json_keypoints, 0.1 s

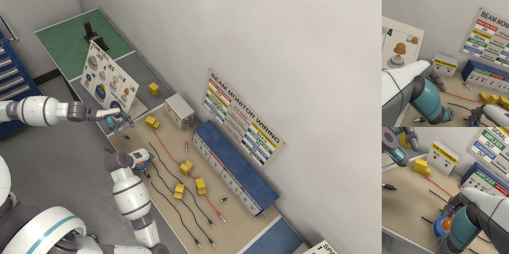R 509 -114 919, -1 -1 -100, 93 -36 -1, 48, tips 20 22 153, 34 90 154, 9 90 154. L 590 27 1028, -5 -78 -63, -100 7 0, 29, tips 21 -24 153, 22 -92 155, 9 -54 92. Camera 116 -538 2293, 46 21 -86, 53 -85 8
{"right": {"points": [510.2, -113.5, 1039.1, 477.3, -102.0, 919.3, 541.0, -126.4, 918.9], "thumb": [19.8, 21.5, 152.7], "index": [34.0, 90.1, 154.0], "middle": [8.8, 90.0, 153.7]}, "left": {"points": [596.0, 120.3, 1103.4, 564.9, 28.7, 1028.2, 614.3, 25.4, 1028.2], "thumb": [21.5, -23.5, 153.5], "index": [21.7, -92.3, 155.0], "middle": [8.7, -54.4, 92.3]}}

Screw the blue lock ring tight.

{"right": {"points": [510.7, -113.3, 1039.1, 477.1, -101.9, 919.4, 541.1, -126.5, 918.8], "thumb": [19.7, 21.8, 152.7], "index": [34.3, 90.8, 154.0], "middle": [8.8, 90.9, 153.6]}, "left": {"points": [596.7, 120.2, 1103.8, 565.5, 28.7, 1028.5, 615.1, 25.3, 1028.5], "thumb": [21.3, -23.5, 153.5], "index": [21.8, -93.0, 155.0], "middle": [8.7, -54.8, 92.3]}}
